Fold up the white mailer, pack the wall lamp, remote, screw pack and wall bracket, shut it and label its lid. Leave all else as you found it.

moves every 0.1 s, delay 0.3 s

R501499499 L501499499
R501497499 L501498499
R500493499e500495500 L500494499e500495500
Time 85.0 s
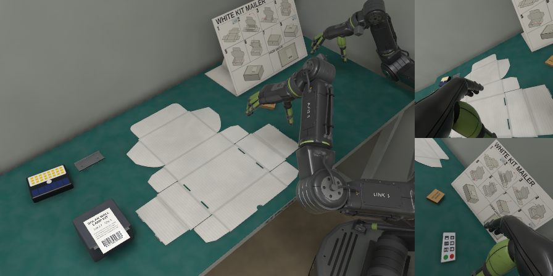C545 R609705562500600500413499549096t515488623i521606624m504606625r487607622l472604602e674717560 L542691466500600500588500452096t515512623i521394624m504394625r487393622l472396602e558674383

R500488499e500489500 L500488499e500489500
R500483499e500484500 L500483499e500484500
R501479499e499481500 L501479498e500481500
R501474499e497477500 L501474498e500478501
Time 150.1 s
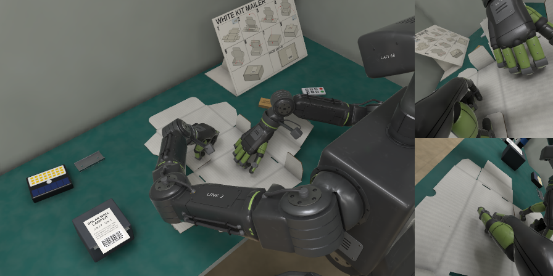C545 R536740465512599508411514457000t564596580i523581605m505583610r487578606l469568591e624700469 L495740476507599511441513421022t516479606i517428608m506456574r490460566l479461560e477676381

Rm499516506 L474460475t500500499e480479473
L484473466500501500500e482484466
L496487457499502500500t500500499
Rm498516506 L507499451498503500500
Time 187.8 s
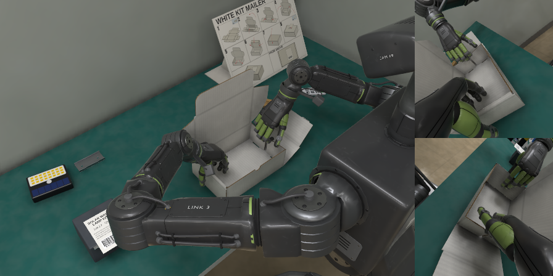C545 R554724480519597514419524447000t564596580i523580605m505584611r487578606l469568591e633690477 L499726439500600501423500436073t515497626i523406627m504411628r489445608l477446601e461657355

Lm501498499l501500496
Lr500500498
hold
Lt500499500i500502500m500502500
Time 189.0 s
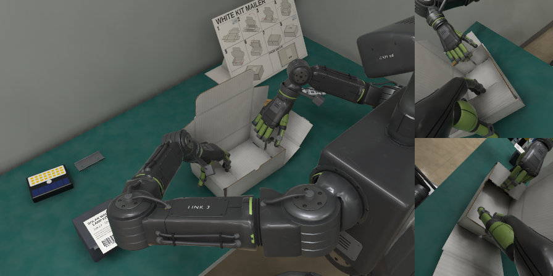C545 R554724480519597514419524447000t564596580i523581605m505584611r487579606l469568591e633690477 L498726438500600501424501435081t515497626i524405625m507397626r490460566l479461560e461657355

L498502499500500500500t501478499i498520500m499518499r500500497l500500497
Lt502462495i498529499m499525499r500500497
Lt503462491i498526498m500524497r500500497l501500497
Rr498502502 Lt499513500i501500500m500501500r500500502l500500502
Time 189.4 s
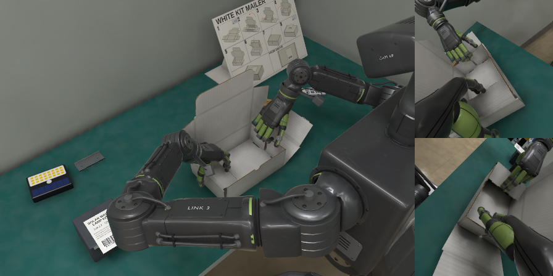C545 R554724480519597514419524447000t564596580i523581605m505584611r487579606l469568591e633690477 L498726438500600501424501435081t515496624i524404625m507396626r490460566l479461560e461657354

L497504498500500499500t499500500i500501500m500501500r500500502l500500502
L497506498501500498500m500499500r500500501l500500501
L498506498502500498500t500494499m500501500e500502495
Ri501501501 L498506498501500498500r500500498l500500499
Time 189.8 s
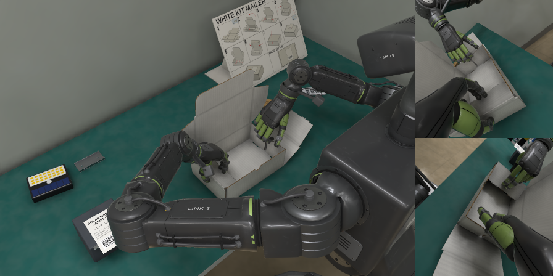C545 R554724480519597514419524447000t564596580i523581605m505584611r487579606l469568591e633690477 L498726439502600502424503435044t516475624i523417625m506414625r490460563l479461557e461657354

L498505499501500498500l500500499
hold
L499504499500500499500
L499504499501500499500
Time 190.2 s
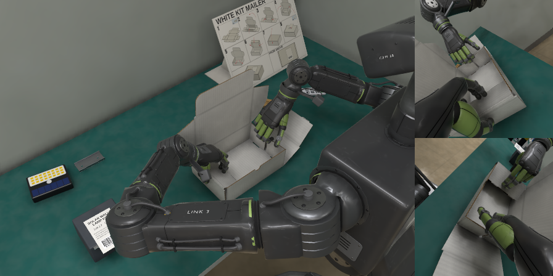C545 R554724480519597514419524447000t564596580i523581605m505584611r487578606l469568591e633690477 L498726438505600506424508436047t515475624i523415625m506412625r490460564l479461558e461659352

Ri501500501 L498504498501500499500
Rr497503502 L498504499501500498500
L499504499501500498500
L499504499501500499500
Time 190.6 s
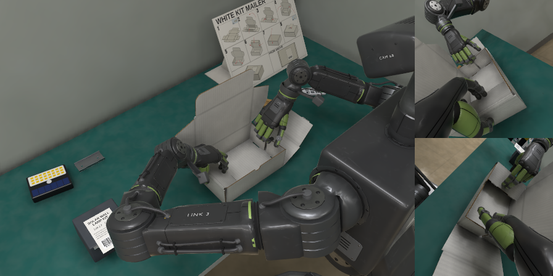C545 R554724480519597514419524447000t564596580i523581605m505584611r487578606l469568591e633690477 L498727438509599509424512436046t515475623i523415625m506412625r490460563l478461557e461660351

Ri501501501 L499503499501500499500
Ri501502501 L499503499501500499500
L499503499501500498500
L498503499501500498500
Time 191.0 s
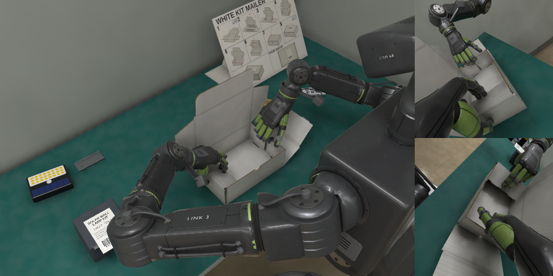C545 R554724480519597514419524447000t564596580i523580605m505584611r487578606l469568591e633690477 L498727438512599511425516436046t515475623i523414625m506412625r490460563l478461557e462662349

hold
Rr498503503 L499503500500500500500
hold
L499502499
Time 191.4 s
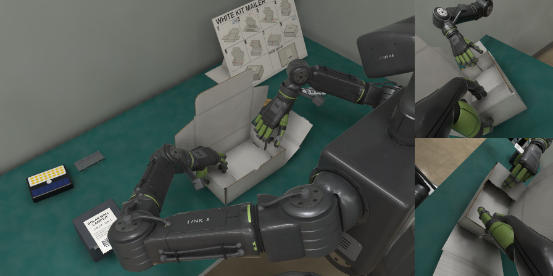C545 R554724480519597514419524447000t564596580i523580605m505584611r486578606l469568591e633690477 L498728438516598514425521437046t515475623i523414625m506412625r490460563l478461557e462664348

hold
hold
Rr498505502 L499504500
L499508500
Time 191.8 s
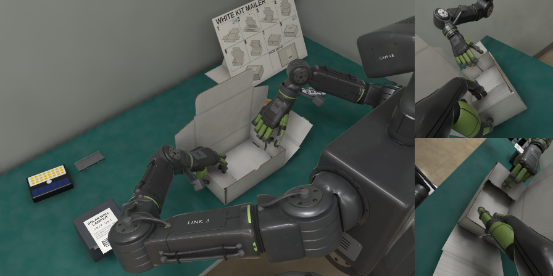C545 R554724480519597514419524447000t564596580i523580605m505584611r487577606l469568591e633690477 L498728438516598514425521437046t515475623i523414625m506412625r490460563l478461557e462664347

L499512499
Ri501502500 L499513499
L499517499r500500501
Rr499504502 L498520498
Ri501501501 L497520497
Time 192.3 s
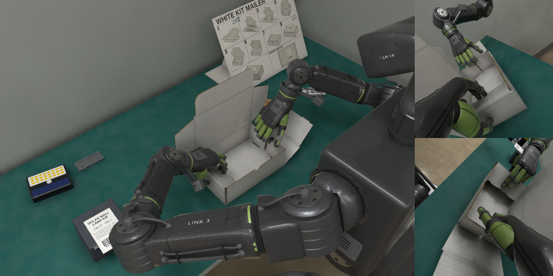C545 R554724480519597514419524447000t564596580i523580605m505584611r486578606l469568591e633690477 L498729438516598515425522437045t515474623i524415625m506413625r490459562l478461557e462665348

hold
L497516497
L497512496
L497507497
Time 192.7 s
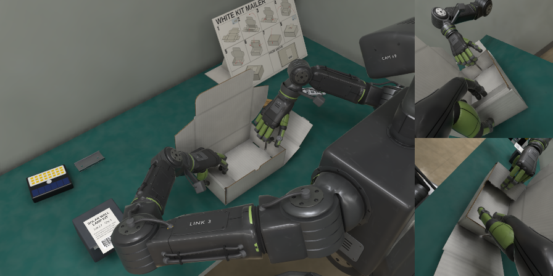C545 R554724480519597514419524447000t564596580i523581604m505584611r486579606l469568591e633690477 L498730439515598516425522438046t516476623i524415625m506413625r490458558l478461557e463666348

Ri501501502r499503502 L498503497
L498502497
Ri500501502 Lt500498500i500505500m500502500
Ri500501502
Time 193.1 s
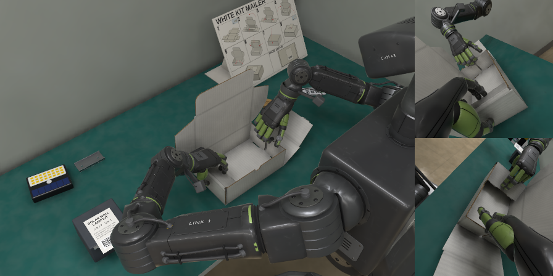C545 R554724480519597514419524447000t564596580i523581604m505584611r487579606l469568591e633690477 L498729439515598516425521438047t516476623i524415625m506413625r490458559l478461557e462665348

hold
Rm500499500r499503502 L498505498t500498500i500506500m500502500
L498508498
L498511498e501502502
